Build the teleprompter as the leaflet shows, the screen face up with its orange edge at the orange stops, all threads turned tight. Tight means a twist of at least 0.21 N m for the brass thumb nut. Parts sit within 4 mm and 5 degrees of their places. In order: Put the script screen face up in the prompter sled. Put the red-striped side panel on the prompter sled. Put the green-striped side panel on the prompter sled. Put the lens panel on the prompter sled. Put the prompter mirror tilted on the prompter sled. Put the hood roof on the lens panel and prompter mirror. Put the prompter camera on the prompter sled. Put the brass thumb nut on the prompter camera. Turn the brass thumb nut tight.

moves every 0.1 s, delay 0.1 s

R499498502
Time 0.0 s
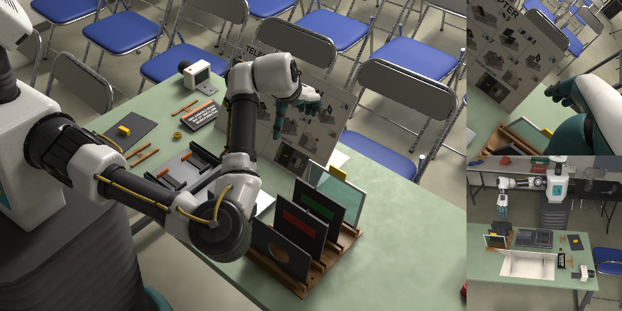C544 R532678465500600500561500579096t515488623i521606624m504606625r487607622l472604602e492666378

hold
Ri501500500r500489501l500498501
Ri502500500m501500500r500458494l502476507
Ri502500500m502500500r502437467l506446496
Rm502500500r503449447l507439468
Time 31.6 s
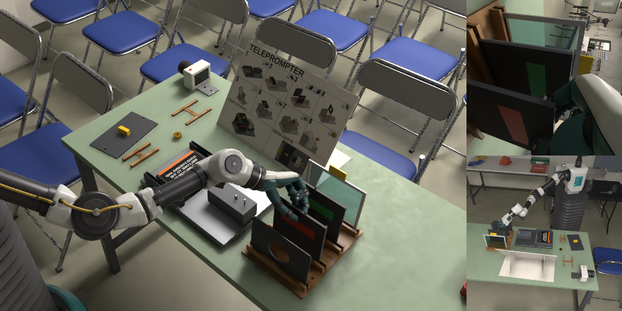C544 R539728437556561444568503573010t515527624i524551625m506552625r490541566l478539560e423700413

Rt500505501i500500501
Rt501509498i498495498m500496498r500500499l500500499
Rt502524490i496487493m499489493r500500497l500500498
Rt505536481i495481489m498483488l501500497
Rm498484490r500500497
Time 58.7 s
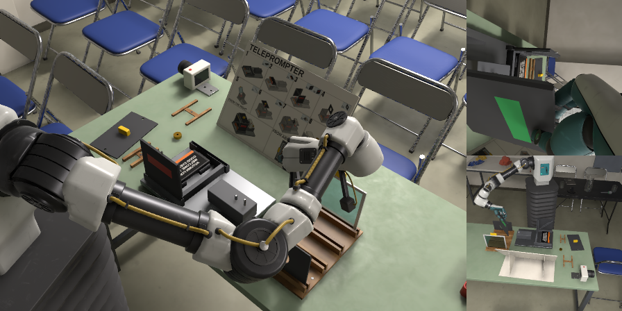C544 R535701453499569572400500498000t516537624i524552626m506552624r490541558l480538554e505664366

R495504502506494501500
R497500501
hold
hold
hold
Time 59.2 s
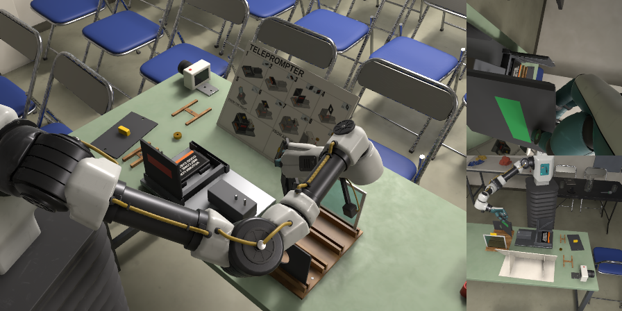C544 R533703455490562578401499488000t516537624i524552626m506552625r490541558l480538554e504667370

B499499503
B498498511
B496495523
B495492536
R499498499 B493489549
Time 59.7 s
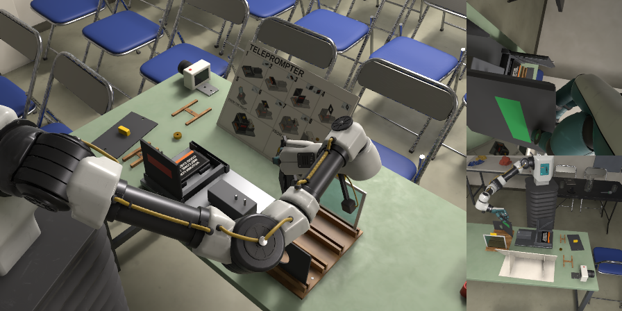C544 R531703458488562577401499485000t516537624i524552626m506552625r490541558l480538554e505667372

B491487559
B489486567
B489484573
B488483579
B488482580
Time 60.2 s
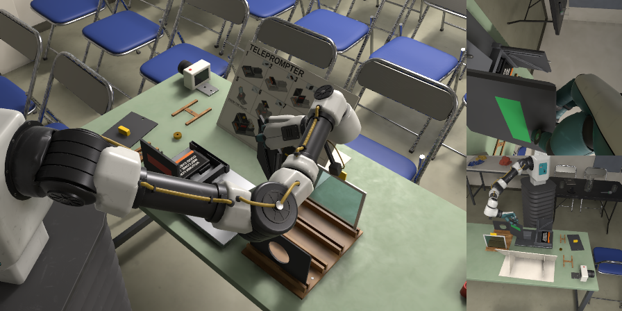C544 R519703481471562573407499464000t516537624i524552626m506552625r490541558l480538554e512667392

B488482582
B489482579
B489484575
B490485567
B491487560
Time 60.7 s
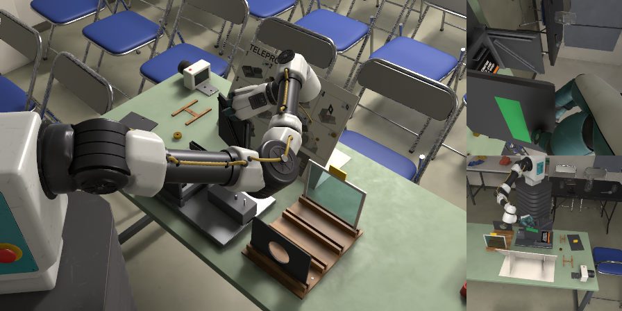C544 R496703506452562562420499440000t516537624i524552626m506552625r490541558l480538554e514667418

B492489550
B494492539
B496495525
B498498513
hold
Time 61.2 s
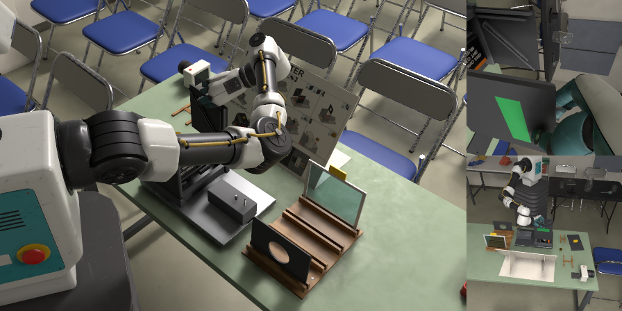C544 R480703517442562553431499427000t516537624i524552626m506552625r490541558l480538554e512667433

hold
hold
hold
R500505498500499499500
R500512497
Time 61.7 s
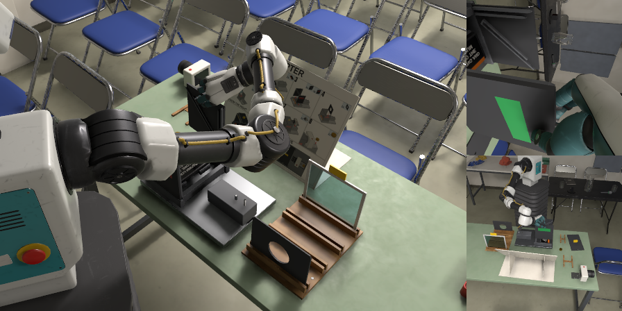C544 R479703518442562553432499427000t516537624i524552626m506552625r490541558l480538554e512667434

R500519497499498498500
R501521497498498498500
R500517498499498498500
R500510498
R500504498500499499500
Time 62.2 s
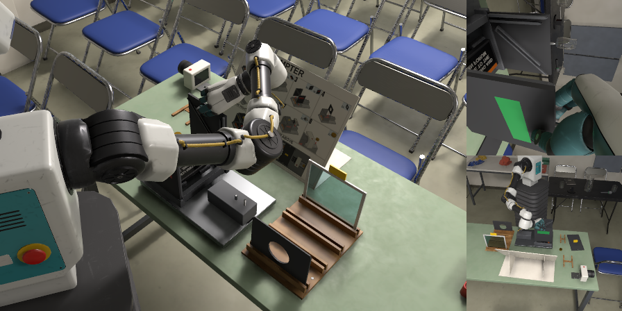C544 R479712517442564550434499425000t516537624i524552626m506552625r490541558l480538554e508672436

hold
hold
hold
R499504499
R499511499
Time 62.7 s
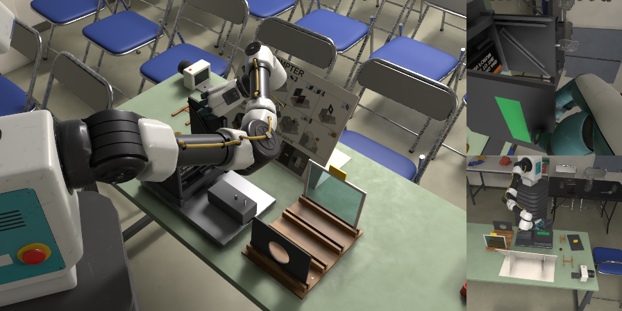C544 R480713517442565550435500424000t516537624i524552626m506552625r490541558l480538554e507672436

R498516499
R499516499
R500515500499500500500
R501513500
R501510500498500501500
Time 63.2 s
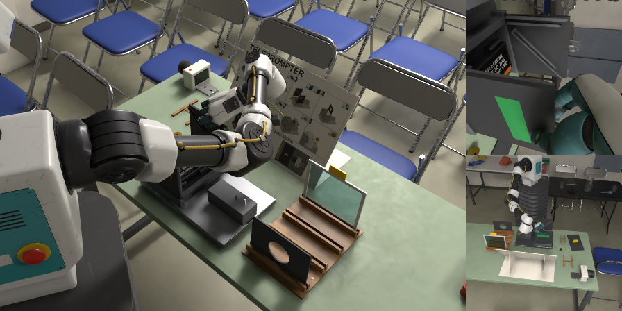C544 R480721517442565549435499424000t516537624i524552626m506552625r490541558l480538554e504675438

R501508500
R499504498500500500500
R497501496502500498500
R497499495
hold
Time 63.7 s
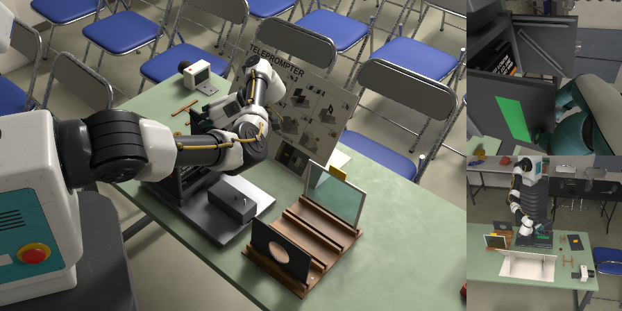C544 R480725517442565549435499424000t515537624i524552626m506552625r490541558l480538554e501676440

hold
hold
Rt501517493i499496498m500500499l499500500
Rt495483499i500508501m501508500
Rt496483499m502508499
Rt497481499i499508501m503508499
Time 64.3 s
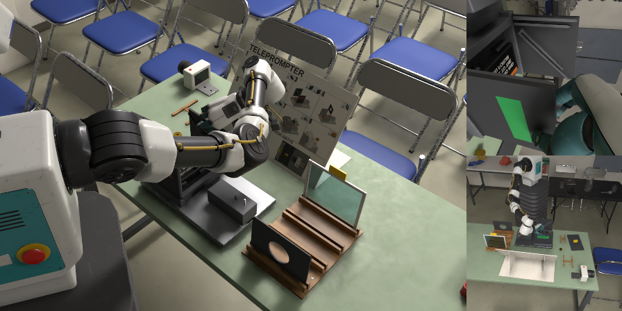C544 R480725517442565549435499424009t513533623i524556626m507556624r490541558l479538554e502677439

Rt498489500i499508500m500509500
Rt499499501i498508500m498511501
Rt500504502i498508500m497508502
Rt500505501i499507499m497505501
Ri499504499
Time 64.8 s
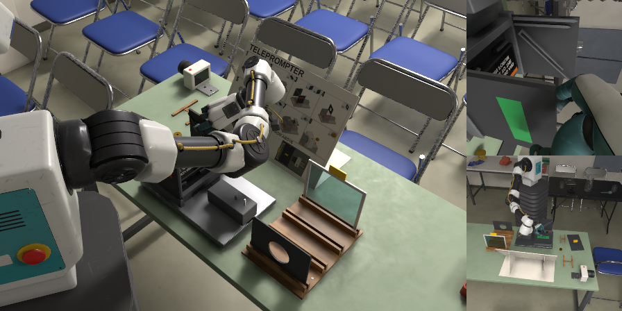C544 R480725517442565549435499424033t511521624i522568627m506570625r490541558l479538554e502677438

hold
Rm499500500
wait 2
R501491497t504499501i502500500m502500500r500500508l500501503
R504482494
R508469491i502500500
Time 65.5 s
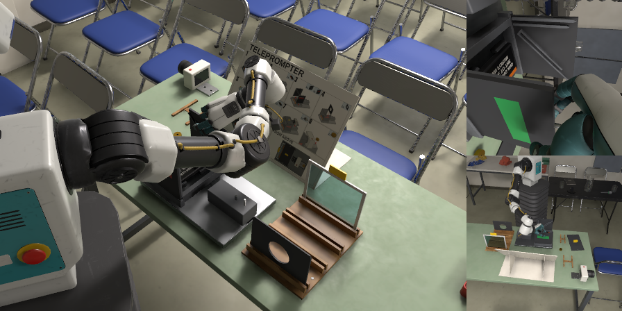C544 R480724517442565549435499424034t513522624i522571626m505571625r490540562l478538555e502677438

R509462490501500500500l501500502
R507459492
R503462494l500500502
R500470497
R499481499
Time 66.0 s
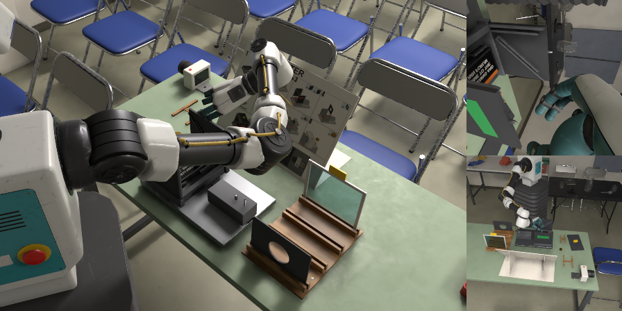C544 R483707514442565550435500424034t515522625i524571626m506571625r490541566l479539559e512668433

R499490500
hold
hold
hold
B500501498
B500505489
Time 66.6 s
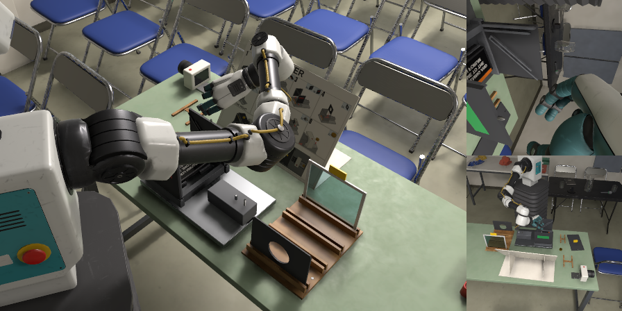C544 R483704514442565550435500424034t515522625i524571626m506571625r490541566l478539559e514665432

B501511476
B502518463
B503523452
B504528441
R498498498 B505532433
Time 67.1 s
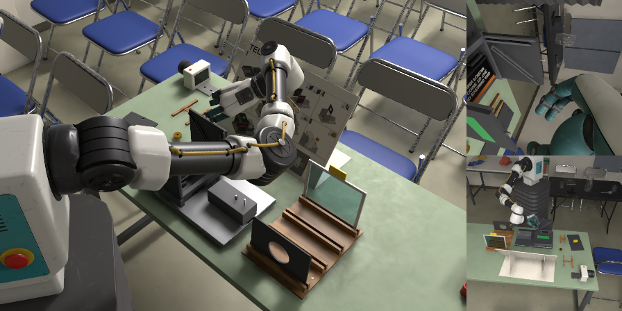C544 R490704504447565555428500431034t515522625i524571626m506571625r490541566l478539559e512665420

B505535426
B505536421
B506537419
B506538419
B506537421
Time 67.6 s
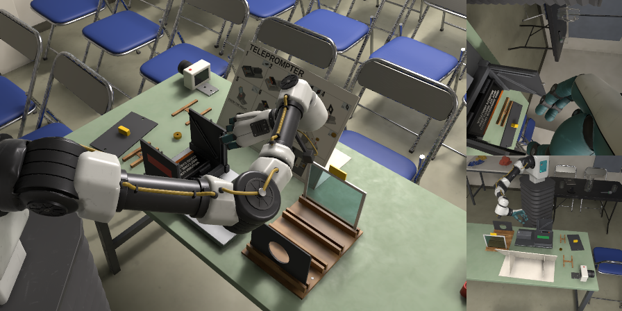C544 R502704476464565567412500452034t515522625i524571626m506571625r490541566l478539559e502665389

B505534427
B504532432
B503528440
B503523451
B502517464
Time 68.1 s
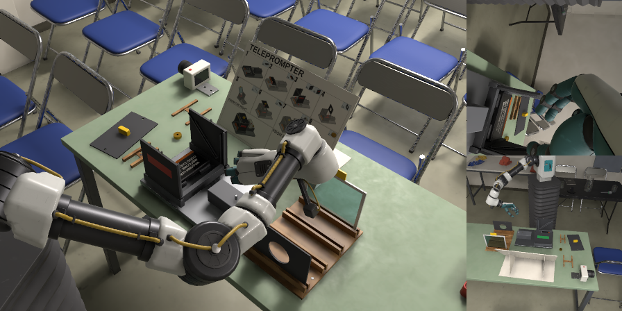C544 R507704447482565574403500476034t515522625i524571626m506571625r490541566l478539559e485665363

B501511477
B501505489
hold
hold
hold
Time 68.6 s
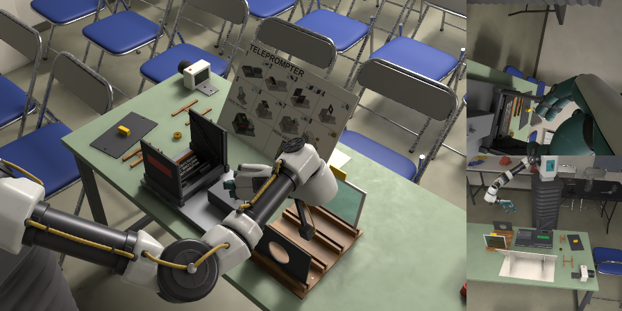C544 R507704438488565575401500484034t515522625i524571626m506571625r490541566l478539559e478665357

hold
hold
hold
hold
hold
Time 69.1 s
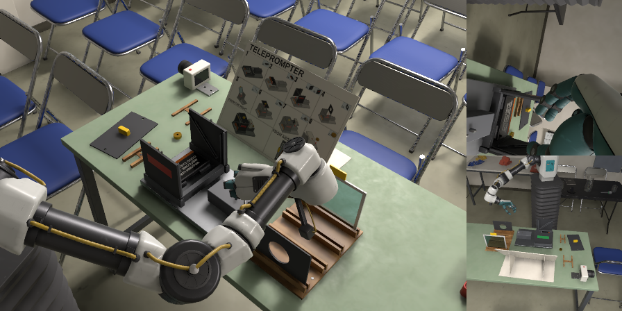C544 R507704439487565575401500484034t515522625i524571626m506571625r490541566l478539559e478665356

R500498498497503499500
R500498497494506499500
R501497495490509498500
R502496493488511498500
R504496492486513497500
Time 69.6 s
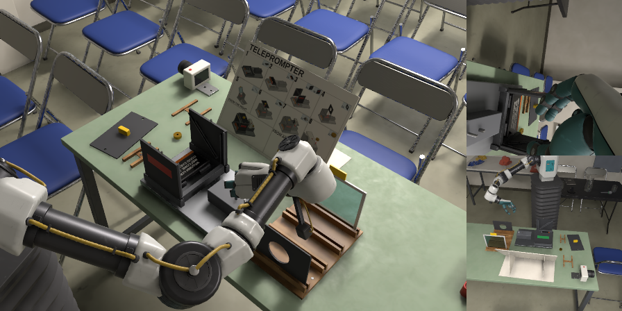C544 R508704437494571570400500492034t515522625i524571626m506571625r490541566l478539559e479663354

R504496492485514497500
R504497492484515497500
R504497493484515498500
R505497493485514497500
R505497493485514497500
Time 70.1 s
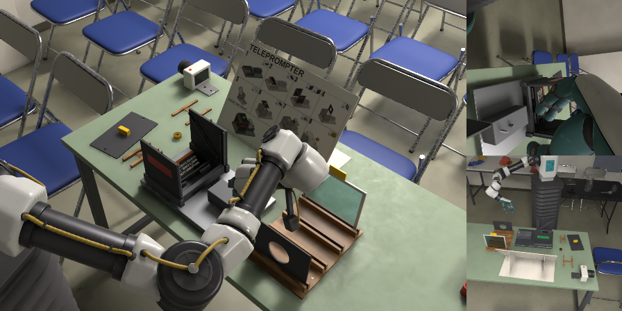C544 R511704433511586549401505514034t515522625i524571626m506571625r490541566l478539559e480656348

R505497493485514497500
R505497494485515497500
R505498494485514497500
R504498494484514497500
R504498494485515497500
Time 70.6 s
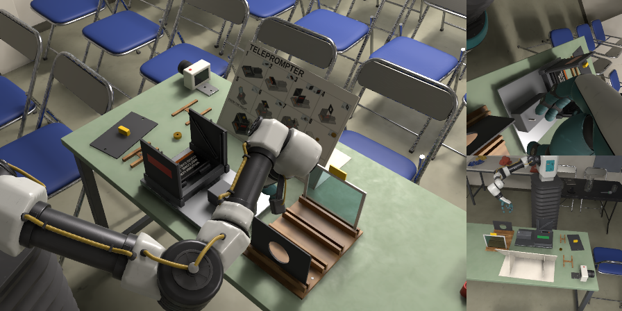C544 R515704428524594522407515534034t515522625i524571626m506571625r490541566l478539559e480656349

R505498494486516496500
R505499494488516495500
R505499495490517494500
R505499495491518493500
R504499495492518493500
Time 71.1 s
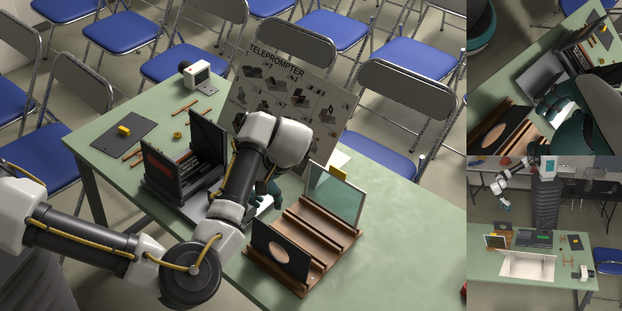C544 R518704425533594495421530553034t515522625i524571626m506571625r490541566l478539559e479662353

R504499496493518492500
R504499496493518492500
R504499497494518492500
R504499498496518492500
R504498499497519491500
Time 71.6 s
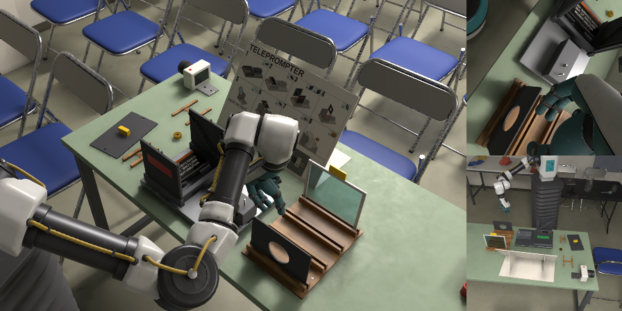C544 R521704422539588474444545569034t515522625i524571626m506571625r490541566l478539559e478666354

R503499499498519490500
R502499499499519490500
R502500499500518490500
R502501500501518490500
R502502501502518490500
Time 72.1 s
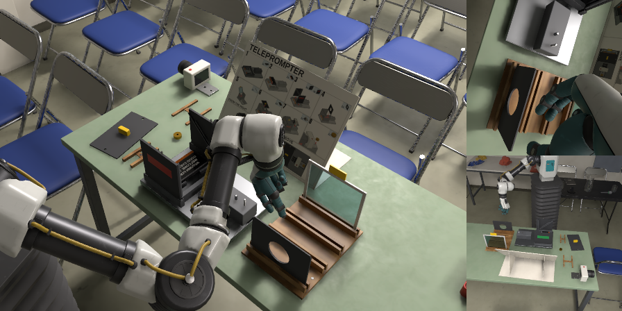C544 R523704421542581460475553581034t515522625i524571626m506571625r490541566l478539559e476670355

R501504502504518490500
R500506502505517489500
R499508503507516489500
R499510503508516489500
R499511504509516490500
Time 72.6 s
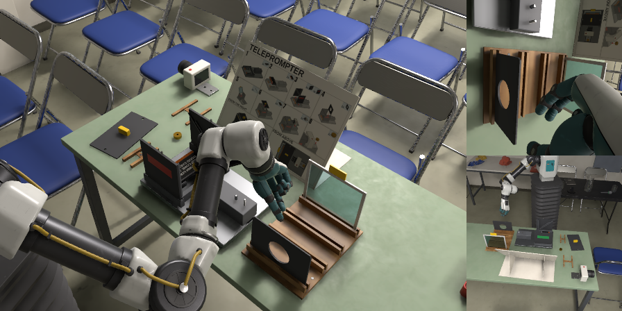C544 R524707422542578454508548588034t515522625i524571626m506571625r490541566l478539559e472677354

R499512504510515490500
R498511504510515489500
R498511503509515489500
R498511504509516489500
R499511504509516490500
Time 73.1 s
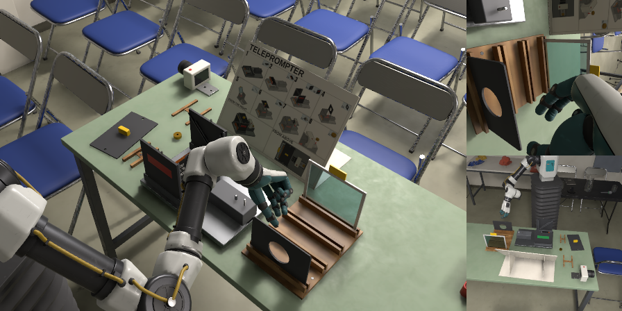C544 R524713423544578455537530588034t515522625i524571626m506571625r490541566l478539559e465686353

R499512504509516489500
R499512504509515489500
R498511504508514490500
R498509503507512491500
R499506503505509494500
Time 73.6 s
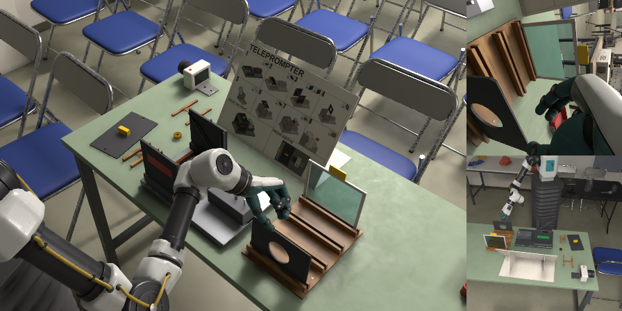C544 R524719425545577455562510578034t515522625i524571626m506571625r490541566l478539559e454697358

R499504502504506496500
R500500501502503498500
hold
hold
hold
R501508499500501499500
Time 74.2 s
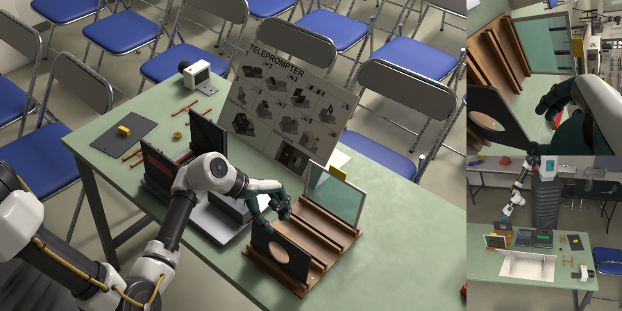C544 R524721425546577455568503574034t515522625i524571626m506571625r490541566l478539559e450700361

R504517497
R506527495
R507527494
R505522494
R502514496500500500500
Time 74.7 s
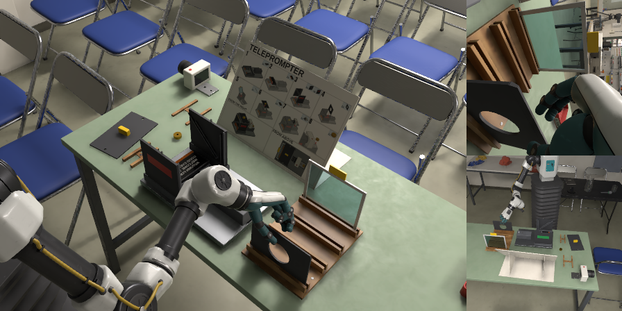C544 R527731423546576454568503573034t515522625i524571626m506571625r490541566l478539559e448701360

R500506498
hold
hold
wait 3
R500498501
hold
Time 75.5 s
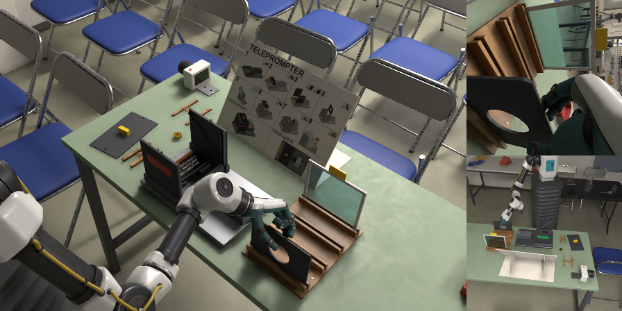C544 R527734422546576454568503573034t515522625i524571626m506571625r490541566l478539559e447702359

hold
hold
Rt500507500i500494500m500495500
hold
Rt500507500i500494500m500495500
Rt500506500i500494500m500495500
